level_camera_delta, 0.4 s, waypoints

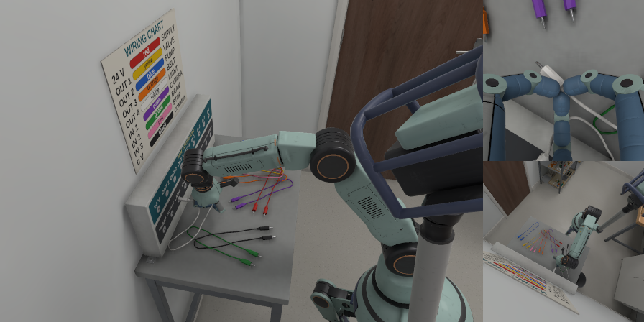R -109 785 712, 9 95 31, -29 32 -90, 5, tips 0 -13 129, 9 3 132, -9 3 132. Base. Camera 829, -1 64 77, 100 2 0

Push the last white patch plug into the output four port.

R500497500500501500495t500503499i488495493m511496492 B500500500
